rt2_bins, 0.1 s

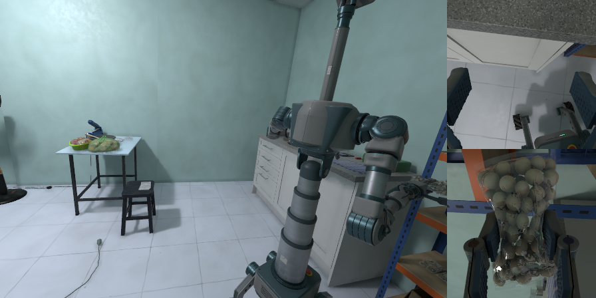R 409 -343 298, 96 -24 12, 11 -5 -99, 41. L 466 130 294, 62 -17 -76, -26 -96 0, 96. Base. Camera -851 -439 584, 57 79 -25, 82 -56 9

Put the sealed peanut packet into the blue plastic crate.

0 129 128 129 129 129 129 146 128 129 128 128 128 128 0 128 128 128
